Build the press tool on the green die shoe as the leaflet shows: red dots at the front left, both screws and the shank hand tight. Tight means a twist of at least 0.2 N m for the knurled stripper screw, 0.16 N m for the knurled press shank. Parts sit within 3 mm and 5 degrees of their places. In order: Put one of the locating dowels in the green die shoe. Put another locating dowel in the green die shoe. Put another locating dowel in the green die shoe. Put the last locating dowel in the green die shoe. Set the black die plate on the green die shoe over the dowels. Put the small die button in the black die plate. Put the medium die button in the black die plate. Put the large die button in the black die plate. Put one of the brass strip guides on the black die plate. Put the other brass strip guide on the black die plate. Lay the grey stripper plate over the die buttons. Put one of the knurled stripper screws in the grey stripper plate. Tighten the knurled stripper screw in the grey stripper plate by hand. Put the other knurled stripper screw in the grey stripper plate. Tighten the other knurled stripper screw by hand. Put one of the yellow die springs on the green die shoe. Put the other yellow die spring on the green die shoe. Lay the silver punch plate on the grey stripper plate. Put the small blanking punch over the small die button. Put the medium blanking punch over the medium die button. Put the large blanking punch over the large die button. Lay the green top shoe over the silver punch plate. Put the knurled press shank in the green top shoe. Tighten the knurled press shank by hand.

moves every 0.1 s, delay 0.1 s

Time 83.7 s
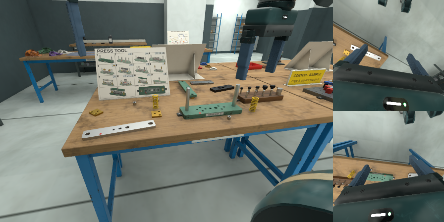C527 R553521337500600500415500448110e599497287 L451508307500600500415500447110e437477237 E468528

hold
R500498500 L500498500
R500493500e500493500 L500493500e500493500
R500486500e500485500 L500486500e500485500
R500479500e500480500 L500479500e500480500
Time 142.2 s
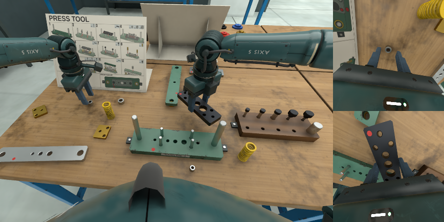C547 R525596341501600499575499566054e588528306 L420606363500600500490500401042e401526294 E495548

R473491475500463501500
R474490477500465501500
R477492479500469500500e486494505
R483493484500477500500e488495504
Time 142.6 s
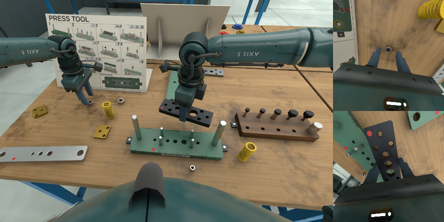C547 R515593332501600500536500593054e584527308 L420606363500600500490500401042e401526294 E495548

R489494490500486500500e494496502
R495496496500494500500e497498501
R499497499500498500500e500499500
Re500501500
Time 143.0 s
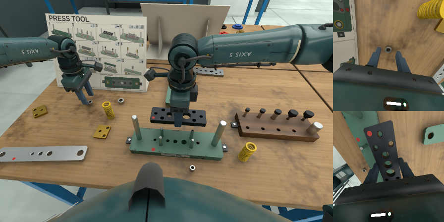C547 R510592327501600500512500599054e580526309 L420606363500600500489500401042e401526294 E495548

hold
hold
R499497495
R499498488
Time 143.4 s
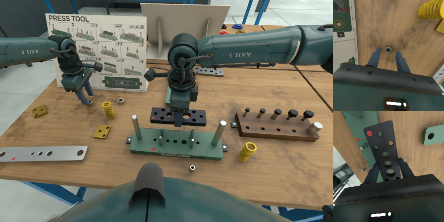C547 R510592327501600500512500599054e580527309 L420606363500600500489500401042e401526294 E495548

R498499480
R498501475e502497499
R498503477e499499500
R498505483e498502501
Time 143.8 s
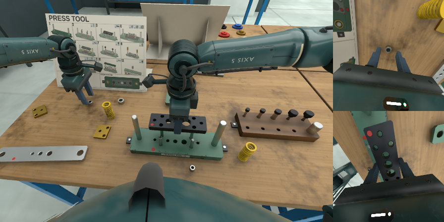C547 R509593319501600500512500599054e581526309 L420606363500600500489500401042e401526294 E495548

R499507492e498503501
R500507497e500503500
R500506499e499503500 Le502499502
R499503500e498502501
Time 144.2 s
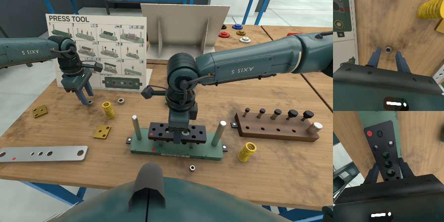C547 R509597315502600500512500599054e580528309 L420606363500600500489500401042e401526294 E495548

hold
hold
R500498499
hold
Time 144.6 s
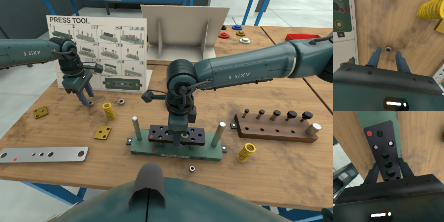C547 R508600316502600500512500599054e580530310 L420608363500600500489500401042e402526295 E495548

hold
hold
R500502500
R500508500
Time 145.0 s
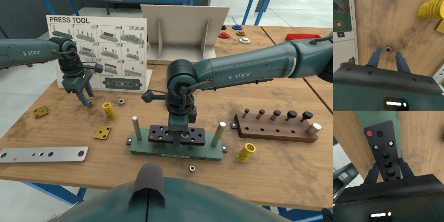C547 R508600315502600500512500599054e580530310 L420608363500600500489500401042e402526295 E495548

R500514499
R500516500
R500513500
R500508500
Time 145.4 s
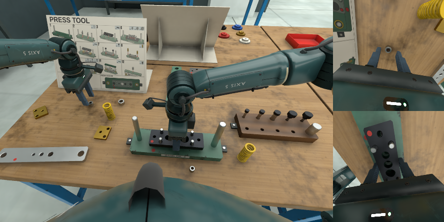C547 R509608316502600500512500599054e579535310 L420608363500600500490500401042e402526295 E495548

hold
hold
hold
R500502499500500500510
hold
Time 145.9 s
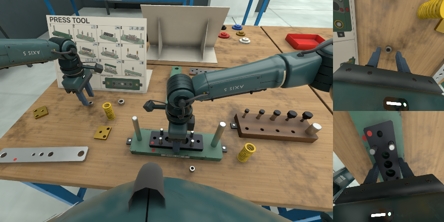C547 R509609316502600500512500599055e579535310 L420608363500600500490500401042e402526295 E495548

hold
hold
hold
hold
R500493501
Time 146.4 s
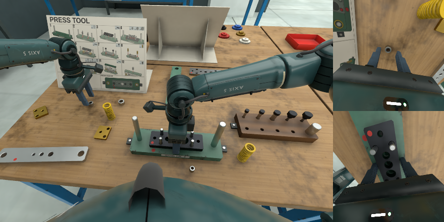C547 R509610315502600500512500599064e579536310 L420608363500600500490500401042e402526295 E495548

R500485500500500500474
R501477498
R503474494
R508475484
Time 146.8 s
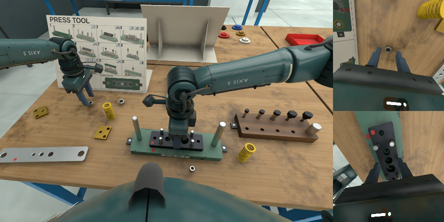C547 R509601314501600500512500599041e581531310 L420608363500600500490500401042e402526295 E495548

R514479475
R518480467
R520481464e519485490
R518494467
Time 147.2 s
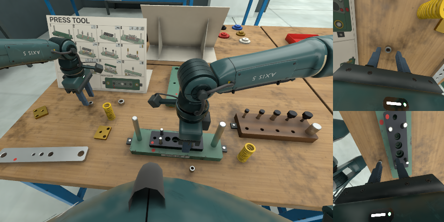C547 R515591301501600500512500599038e588525306 L420607363500600500489500401042e402526295 E495548

R514511474
R508528485
R503537494
R500532499
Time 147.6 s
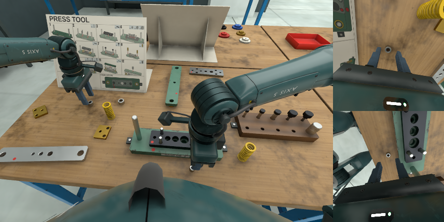C547 R519601294502600500512500599038e590530305 L420607363500600500490500401042e401526295 E495548

R500521500
R500510500
hold
hold
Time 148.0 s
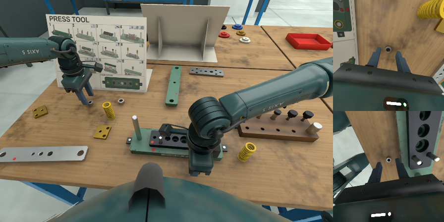C547 R519607294502600500512500599038e589534306 L420607363500600500490500401042e402526295 E495548

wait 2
R499506501
R498512502500500501500
R499513501
R500511500
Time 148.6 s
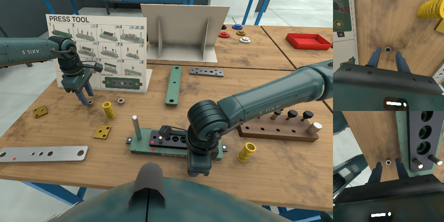C547 R519611294501600500512500599038e589536306 L420607363500600500490500401042e402526295 E495548

R500506500
hold
R500500500
R500500500500500500462
hold
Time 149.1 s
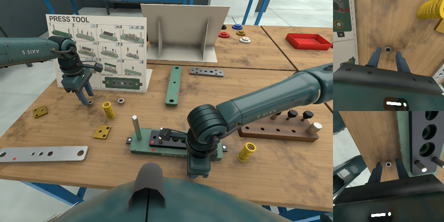C547 R519612294501600500512500599037e589537306 L420607363500600500489500401042e402526295 E495548

hold
hold
hold
hold
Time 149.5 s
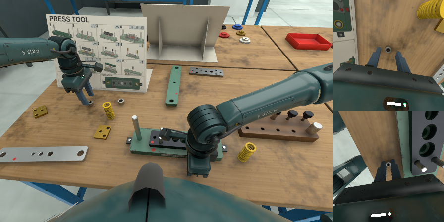C547 R519612294501600500512500599015e589537306 L420607363500600500490500401042e402526295 E495548

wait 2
R500494500
R499487501
R497481504
R494479508e496486502
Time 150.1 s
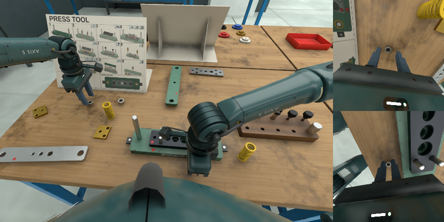C547 R519610294501600500512500599015e589536306 L420607363500600500490500401042e402526295 E495548

R487480516e489485505 Le501498501
R480483524
R474482531
R472479534
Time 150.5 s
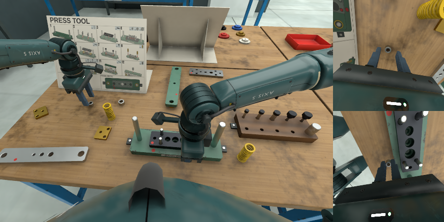C547 R512601303501600500512500599015e583530309 L420608363500600500489500401042e402526295 E495548

R475482530
R480487524
R487499516501500500500
R493511508
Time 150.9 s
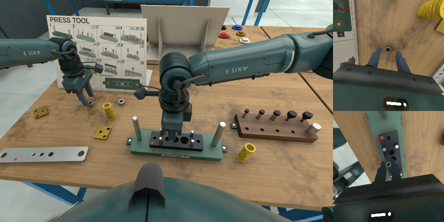C547 R503594315501600500512500599015e575528311 L420608363500600500490500401042e402526295 E495548

R497516503
R499514501
R500508500
hold
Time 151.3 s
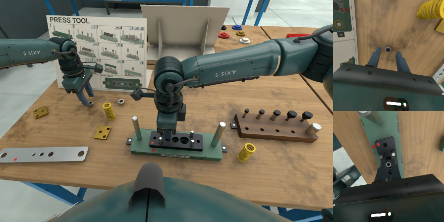C547 R501600316501600500512500599015e573531312 L420608363500600500489500401042e402526295 E495548

R501500500
hold
hold
hold
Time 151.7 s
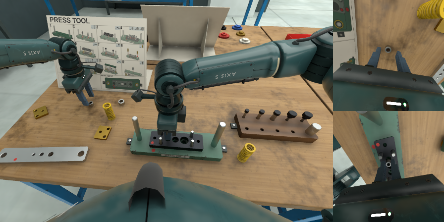C547 R502600316501600500512500599015e574531312 L420608363500600500490500401042e402526295 E495548

R499503500
R498507500
R498509500
R499509500
R500508501
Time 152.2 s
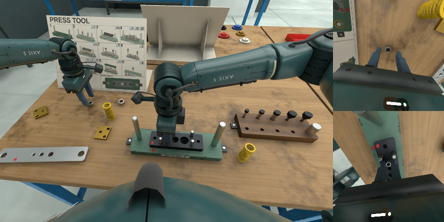C547 R501603316501600500512500599015e573533312 L420608363500600500490500401042e402526295 E495548

R500507501
R500505500
hold
hold
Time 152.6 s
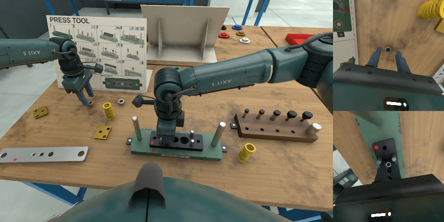C547 R501606317501600500512500599015e573534312 L420608363500600500490500401042e402526295 E495548

hold
R500500500500500500511
hold
hold
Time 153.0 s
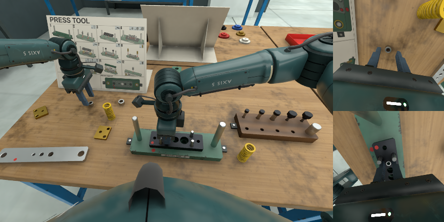C547 R501606317501600500512500599026e573534312 L420608363500600500490500401042e402526295 E495548

hold
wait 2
R500493500 L499506501
R500485500500500500540 L499512501
R500475500500500500540 L500513500
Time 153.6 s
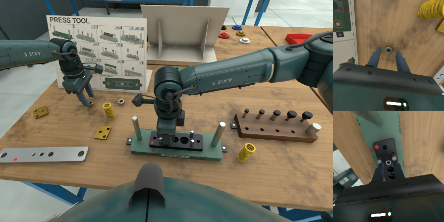C547 R501603316501600500512500599026e573533312 L420610363500600500490500401042e402528295 E495548

R501469500500500499540 L500510500
R507473499500500499540 L500506500
R516481498499500500533e517486494 L500503500500500500460
R530487496499501500500 L500500500500500500460
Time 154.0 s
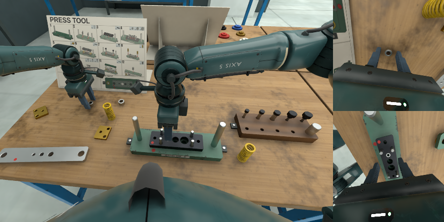C547 R504591316501600500512500599061e577526311 L420613363500600500490500401037e403530296 E495548

R541491494500502500500 L500499500500500500463
R548492493500502500500
R551491493500502500500
R552490493500502500500
